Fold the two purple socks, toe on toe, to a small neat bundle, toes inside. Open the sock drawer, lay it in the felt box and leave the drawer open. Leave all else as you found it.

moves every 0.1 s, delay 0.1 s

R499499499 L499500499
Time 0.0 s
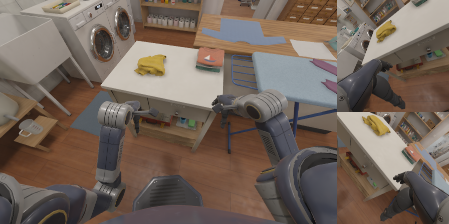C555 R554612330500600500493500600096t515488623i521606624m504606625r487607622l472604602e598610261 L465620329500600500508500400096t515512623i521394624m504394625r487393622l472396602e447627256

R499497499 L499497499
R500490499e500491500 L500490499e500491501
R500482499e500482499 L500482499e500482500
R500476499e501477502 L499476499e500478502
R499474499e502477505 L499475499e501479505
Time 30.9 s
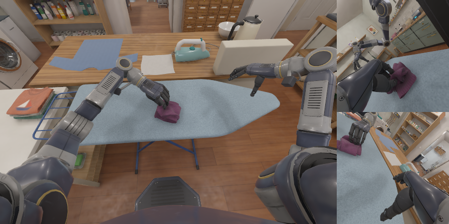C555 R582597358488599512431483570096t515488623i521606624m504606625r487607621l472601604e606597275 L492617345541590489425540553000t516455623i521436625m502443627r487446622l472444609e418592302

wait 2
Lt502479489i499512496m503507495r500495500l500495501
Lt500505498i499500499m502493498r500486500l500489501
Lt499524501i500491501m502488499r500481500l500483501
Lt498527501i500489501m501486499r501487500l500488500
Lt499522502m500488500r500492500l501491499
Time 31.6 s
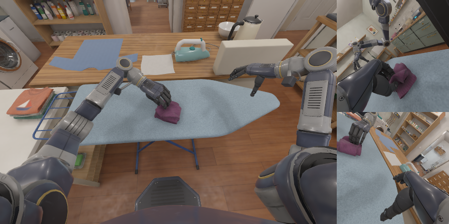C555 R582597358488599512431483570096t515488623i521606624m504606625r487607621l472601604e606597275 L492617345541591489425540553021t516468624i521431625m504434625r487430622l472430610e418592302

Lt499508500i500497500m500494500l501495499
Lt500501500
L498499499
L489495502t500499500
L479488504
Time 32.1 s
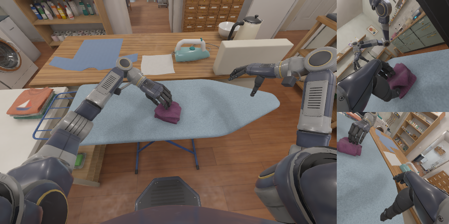C555 R582597358488599512431483570096t515488623i521606624m504606625r487607621l472601604e606597275 L492617345541591489425540553041t515481624i521426625m504425625r487425622l473423609e418592302

R498499499 L474480505500499500500
R497499499 L473474505500498500500
R492499498500499500500 L473473503500494500500e482490496
R487499496500497499500 L473476501500489499500e477496489
R480500495500496499500 L472484498499483499500e475507479
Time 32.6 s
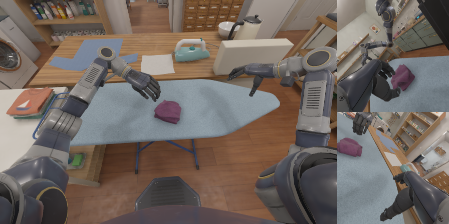C555 R580597357488599512430483569096t515488623i521606624m504606625r487607621l472601604e606597275 L477605349542591492422540548041t515481624i521426625m504425625r487425622l473423609e412587301

R474500494499495499500 L472491496499478499500e475516470
R470500494499495498500 L472495495499475498500e476520464
R469500494499495498500e498499507 L473497494499474498500e480521461
R470500494499494499500 L474498494498474498500e485521460
R470500494499494499500 L474498495498474498500e490519461
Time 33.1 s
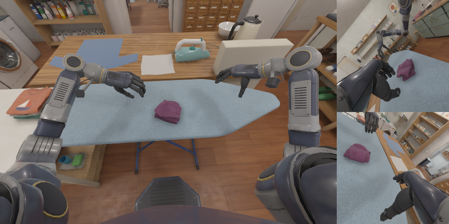C555 R565597355490599509423487563096t515488623i521606624m504606625r487607621l472601604e605598277 L462601348544589510410543509041t515481624i521426625m504425625r487425622l473423609e399595284

R470501494499494499500 L474498495499473499500e494519461
R470500494499494498500 L474498494499473499500e497518463
R471500494500495498500 L474498494499474498500e500517465
R471500494500495499500 L475497495499474498500
R470500494499494499500 L475497495499474499500
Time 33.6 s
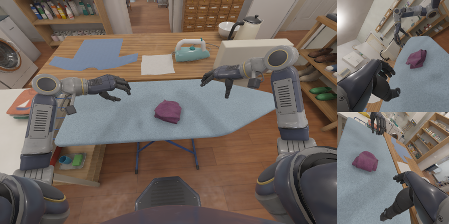C555 R551597352492599507417490555096t515488623i521606624m504606625r487607621l472601604e602597283 L449600346538589527417545467041t515481624i521426625m504425625r487425622l473423609e395606262

R470500494499494498500 L475498495499474499500
R471501494499495499500 L475498495499474499500
R471501494499495499500 L476498495498474499500
R471501493499494499500 L476498496498474499500
R470500494499494498500e492493515 L476498496499474499500e512509486
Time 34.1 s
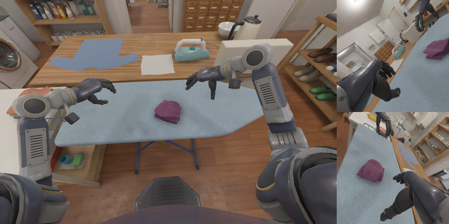C555 R533598349495600504411494545096t515488623i521606624m504606625r487607621l472601604e598596290 L433599344521589541449546427041t515481624i521426625m504425625r487425622l473423609e402614248

R470500494499495498500e492492515 L476497496499473499500e512508489
R471500494500495499500 L475497496499473499500
R471501494500494499500 L475498496499474499500
R470501494499494499500 L476498496498474499500
R470500494499494499500 L476498497498473499500
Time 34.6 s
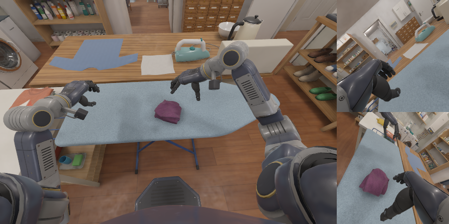C555 R518599347497600502407497536096t515488623i521606624m504606625r487607621l472601604e592593299 L420598343503589545488545412041t515481624i521426625m504425625r487425622l473423609e409619243

R471500494499495499500 L475498497499473499500
R471500494499495499500 L475497497499473499500
R473500494500495499500e485491515 L477497497499475499500e493496513
R483500496500497499500 L486498498499485500500e493496509
hold
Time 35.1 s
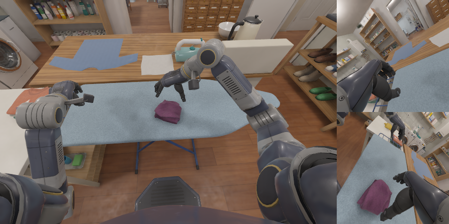C555 R502599344500600500403500526096t515488623i521606624m504606625r487607621l472601604e584590308 L406597342484590540534543416041t515481624i521426625m504425625r487425622l473423609e411620248

L501499499500499500500
L502499499500500500500
hold
L500500499
hold
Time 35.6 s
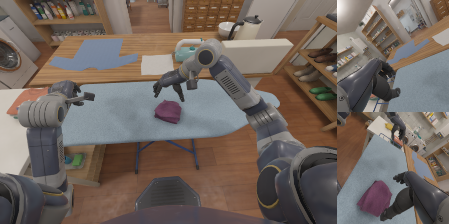C555 R500599344500600500403500525096t515488623i521606624m504606625r487607621l472601604e583589309 L405597342483591538538542417041t515481624i521426625m504425625r487425622l473423609e410619249

R501500499
hold
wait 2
R499515497
R497530495
R496533494
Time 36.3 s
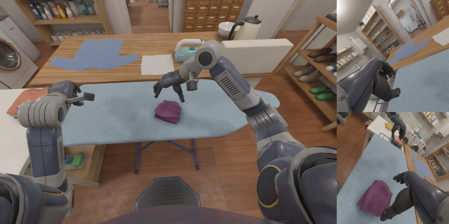C555 R500602343500600500403500526096t515488623i521606624m504606625r487607621l472601604e583591307 L405597342483591538538542417041t515481624i521426625m504425625r487425622l473423609e410619249

R497529495
R499526497
R500523498
R501521499
R501519499e502507492
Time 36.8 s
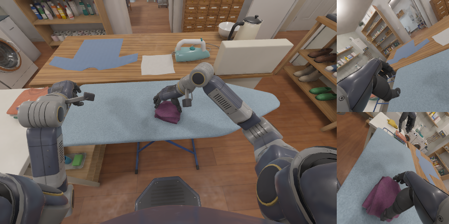C555 R499618342500600500403500525096t515488623i521606624m504606625r487607621l472601604e582601300 L405597342483591538538542417041t515481624i521426625m504425625r487425622l473423609e410619249

R501512499
hold
hold
hold
Rt500512502i500493501m500493500r500492500l500493503
Rt500518502i500488501m500488500r500487500l500489505
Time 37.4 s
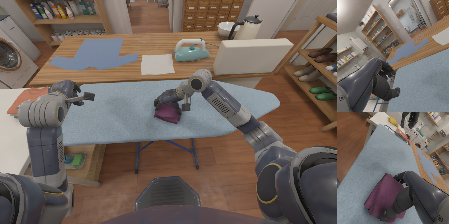C555 R499623342500600500403500526096t515487623i521606624m504607625r487607621l472601604e583603298 L405597342483591538537542417041t515481624i521426625m504425625r487425622l473423609e410619249

Ri500486501m500488500r500487500l500488504
Rt500513500i500487500m500488500r500487500
Rt500512500i500487500m500488500r500488500l500495500
Rt500507500i500494500m500490500r500494500l500498500
Rt500506500i500495500m500495500r500496500
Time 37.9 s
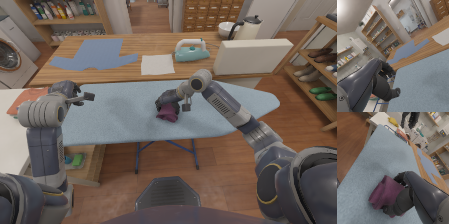C555 R499623342500600500403500526068t515505624i521587625m504589625r487587621l473586609e583603298 L405597342483591538537542417041t515481624i521426625m504425625r487425622l473423609e410619249

Rt500505500i500497500m500499500r500495500l500497500
Rt501521498i500489499m500496499
Rt502534494i499482498m500491499r500496500l500497500
R500494499t502530494i499483498m500490499r500495500l500496500
R500480499t501513497m500491499r500491500l500492500
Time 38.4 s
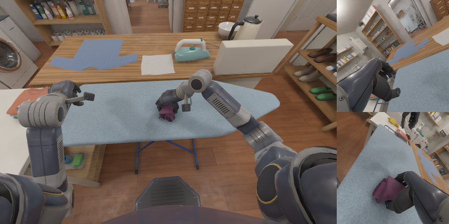C555 R499623342500600500403500526037t516526623i521575624m504580624r487580621l473582609e583603298 L405597342483591538537542417041t515481624i521426625m504425625r487425622l473423609e410619249

R500467499t500500501i500494500m500494500r500490500l500490500
R500462499t499495502i500496501r500491500l500491500
R500462499t499495502i500498501r500494500l500494500
R500463499i500498500m500498501r500496500l500496500
R500469499t500499501r500497500l500497500e500480514
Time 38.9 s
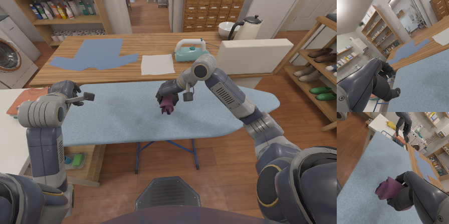C555 R499609341500600500403500526024t516531623i520568625m504571624r487568621l472570609e582595305 L405597342483591538537542417041t515481624i521426625m504425625r487425622l473423609e410619249

R501484499t500499500r500497500l500497500
hold
Rm500499500r500498500
hold
Rt499500500
R500499499
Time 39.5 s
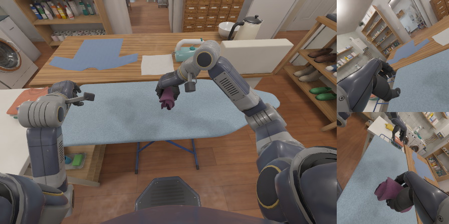C555 R499599342500600500403500526027t516526624i520567625m504569625r487563622l472566609e582590309 L405597342483591538538542417041t515481624i521426625m504425625r487425622l473423609e410619249

B499502500
B498504500
B497506500
B497506500
B497507500
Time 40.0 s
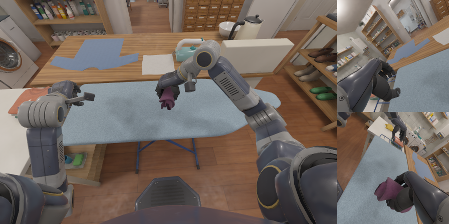C555 R499599341500600500403500526028t515525624i520567625m504568625r487563622l472566609e582590309 L405597341483591538537542417041t515481624i521426625m504425625r487425622l473423609e410619249

B496508500
Ri501500500 B496509499
B496509499
B496509500
Ri500499500 B495509500
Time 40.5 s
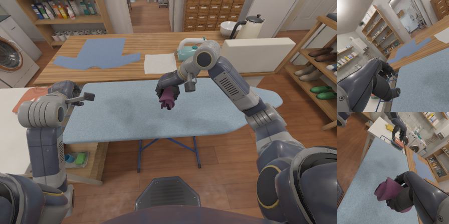C555 R499599342500600500403500526028t515525624i521568625m504568625r487563622l472566609e583590309 L405597342483591538538542417041t515481624i521426625m504425625r487425622l473423609e411619249

B496509500
B496508500
B497507500
B497506500
L501499499 B498505500
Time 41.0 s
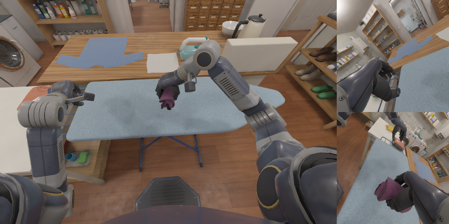C555 R499599342500600500403500526028t515525624i521568625m504568625r487563622l472566609e583590309 L405597342483591538538542417041t515481624i521426625m504425625r487425622l473423609e411619249

B498504500
B499503500
hold
hold
B499502500
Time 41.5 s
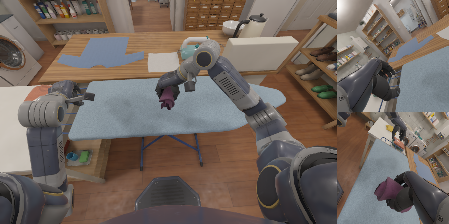C555 R499599342500600500403500526028t515525624i521568625m504568625r487563622l472566609e582590309 L405597342483591538538542417041t515481624i521426625m504425625r487425622l473423609e410619249

B498503500
B497505500
B497506500
B497507500
B497507500
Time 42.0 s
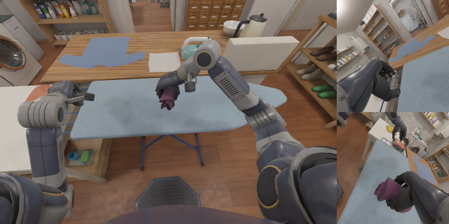C555 R499599342500600500403500526028t515525624i521568625m504568625r487563622l472566609e583590309 L405597341483591538538542417041t515481624i521426625m504425625r487425622l473423609e411619249

B496508500
B496509500
B496509500
B496509499
B495509499
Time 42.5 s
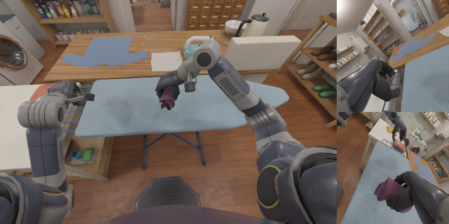C555 R499599342500600500403500526028t515525624i521568625m504568625r487563622l472566609e583590309 L405597341483591538538542417041t515481624i521426625m504425625r487425622l473423609e411619249

B496509500
B497508500
B497507500
B497506500
B498504500
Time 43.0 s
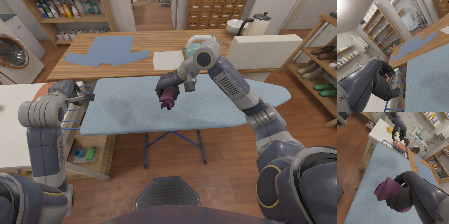C555 R499599342500600500403500526028t515525624i521568625m504568625r487563622l472566609e583590309 L405597341483591538538542417041t515481624i521426625m504425625r487425622l473423609e411619249

B498503500
hold
hold
B500501500
B499503500
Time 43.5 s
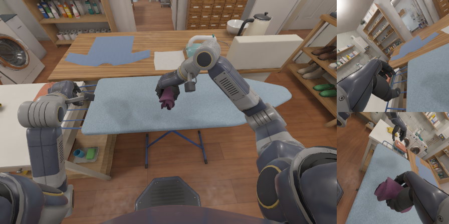C555 R499599342500600500403500526028t515525624i521568625m504568625r487563622l472566609e582590309 L405597342483591538537542417041t515481624i521426625m504425625r487425622l473423609e410619249

B498504500
B498505500
B497506500
B496507500
B496508500
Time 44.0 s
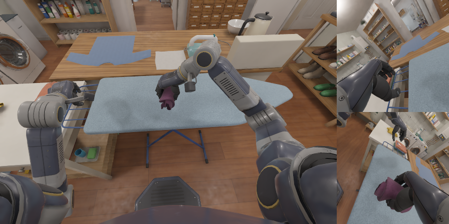C555 R499599341500600500403500526028t515525624i521568625m504568625r487563622l472566609e583590309 L405597341483591538538542417041t515481624i521426625m504425625r487425622l473423609e411619249

B496509500
B496509500
B496509500
B496509500
B496509499
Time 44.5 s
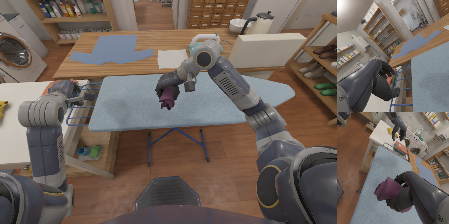C555 R499599342500600500403500526028t515525624i521568625m504568625r487563622l472566609e583590309 L405597341483591538538542417041t515481624i521426625m504425625r487425622l473423609e411619249

B496508499
B497507500
B497506500
B497505500
B498504500
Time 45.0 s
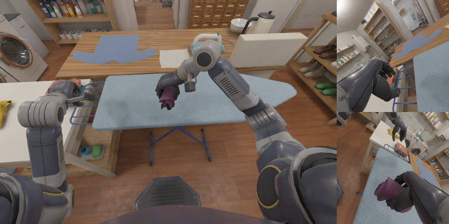C555 R499599342500600500403500526028t515525624i521568625m504568625r487563622l472566609e583590309 L405597341483591538538542417041t515481624i521426625m504425625r487425622l473423609e411619249

B499503500
hold
hold
B499502500
B499504500
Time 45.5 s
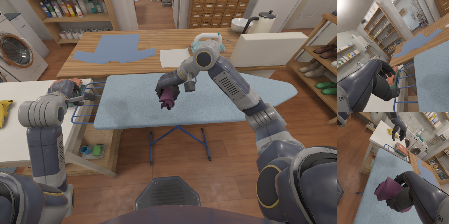C555 R499599342500600500403500526028t515525624i521568625m504568625r487563622l472566609e582590309 L405597341483591538537542417041t515481624i521426625m504425625r487425622l473423609e410619249

B498505500
B497505500
B497506500
B497508500
B496509500
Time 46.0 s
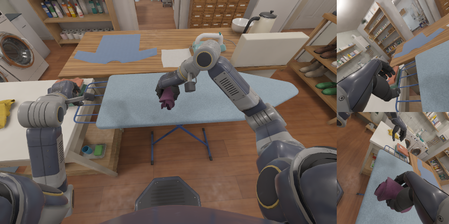C555 R499599342500600500403500526028t515525624i521568625m504568625r487563622l472566609e583590309 L405597341483591538537542417041t515481624i521426625m504425625r487425622l473423609e410619249

B495509500
B495509500
B496509500
B496509500
B496508500
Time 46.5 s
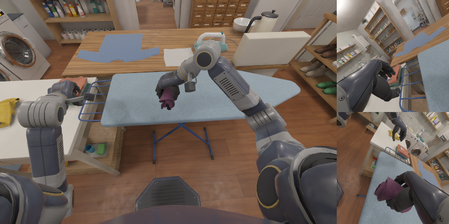C555 R499599342500600500403500526028t515525624i521568625m504568625r487563622l472566609e582590309 L405597342483591538538542417041t515481624i521426625m504425625r487425622l473423609e410619249

B497507500
B497507500
B497506500
B498505500
B499503500
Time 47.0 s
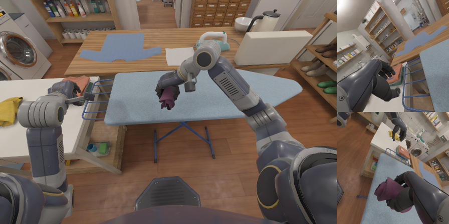C555 R499599342500600500403500526028t515525624i521568625m504568625r487563622l472566609e582590309 L405597341483591538538542417041t515481624i521426625m504425625r487425622l473423609e410619249

B499502499
hold
B499501500
B499502501
B498504500
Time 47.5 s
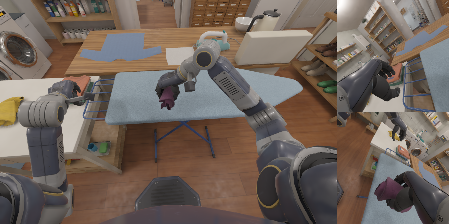C555 R499599342500600500403500526028t515525624i521568625m504568625r487563622l472566609e582590309 L405597341483591538537542417041t515481624i521426625m504425625r487425622l473423609e410619249

B498505500
B497506500
B497507500
B496509500
B496509500
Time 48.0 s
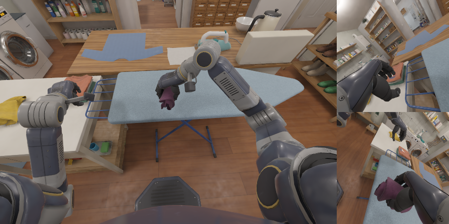C555 R499599342500600500403500526028t515525624i521568625m504568625r487563622l472566609e582590309 L405597341483591538537542417041t515481624i521426625m504425625r487425622l473423609e410619249

B496509500
B496509500
B496509499
B496509499
B496508500
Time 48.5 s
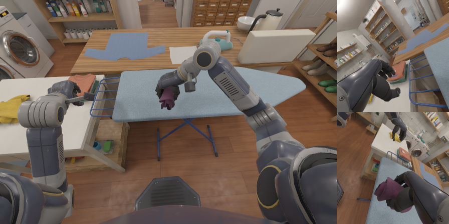C555 R499599342500600500403500526028t515525624i521568625m504568625r487563622l472566609e583590309 L405597341483591538538542417041t515481624i521426625m504425625r487425622l473423609e411619249

B496507500
B497506500
B498505500
B498504500
B499503500
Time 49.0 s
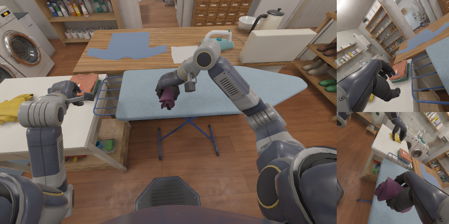C555 R499599342500600500403500526028t515525624i521568625m504568625r487563622l472566609e583590309 L405597342483591538538542417041t515481624i521426625m504425625r487425622l473423609e410619249

hold
B499501500
B499502500
B499503500
B498504500
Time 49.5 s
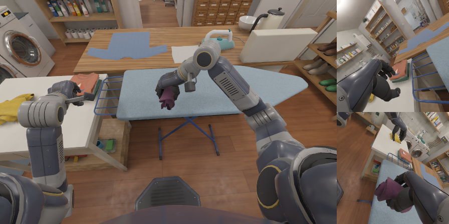C555 R499599342500600500403500526028t515525624i521568625m504568625r487563622l472566609e582590309 L405597341483591538537542417041t515481624i521426625m504425625r487425622l473423609e410619249

B497506500
B497507500
B496507500
B496508500
B496509500
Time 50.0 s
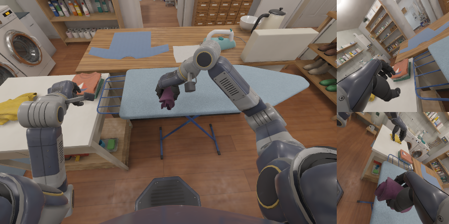C555 R499599341500600500403500526028t515525624i521568625m504568625r487563622l472566609e582590309 L405597341483591538538542417041t515481624i521426625m504425625r487425622l473423609e410619249

B496509500
B496509500
B496509500
B496509499
B496508499
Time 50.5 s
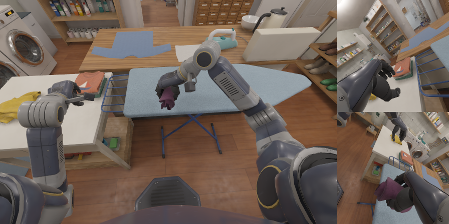C555 R499599342500600500403500526028t515525624i521568625m504568625r487563622l472566609e583590309 L405597341483591538538542417041t515481624i521426625m504425625r487425622l473423609e411619249

B496507500
B497505501
B498504500
B499503500
B499502500
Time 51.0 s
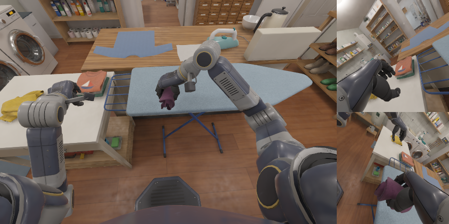C555 R499599342500600500403500526028t515525624i521568625m504568625r487563622l472566609e582590309 L405597342483591538538542417041t515481624i521426625m504425625r487425622l473423609e410619249

hold
B500501500
B499503500
B498504500
B497505500
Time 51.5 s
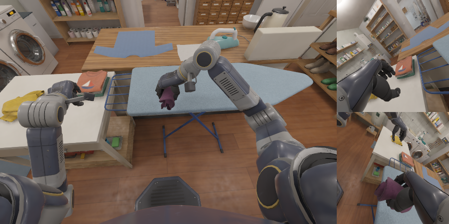C555 R499599341500600500403500526028t515525624i521568625m504568625r487563622l472566609e582590309 L405597341483591538537542417041t515481624i521426625m504425625r487425622l473423609e410619249

B497506500
B497508499
B496508499
B496508500
B496509500
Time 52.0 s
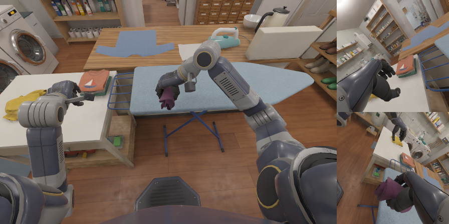C555 R499599342500600500403500526028t515525624i521568625m504568625r487563622l472566609e582590309 L405597341483591538538542417041t515481624i521426625m504425625r487425622l473423609e410619249

B496510500
B496509500
B496508500
B496508500
B496507500
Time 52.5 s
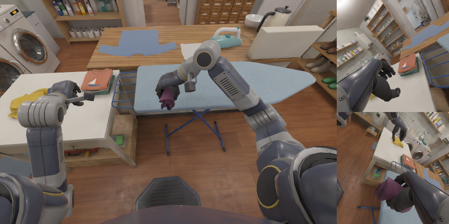C555 R499599342500600500403500526028t515525624i521568625m504568625r487563622l472566609e582590309 L405597341483591538538542417041t515481624i521426625m504425625r487425622l473423609e410619249

B497506500
B498505500
B498504500
B499503500
hold
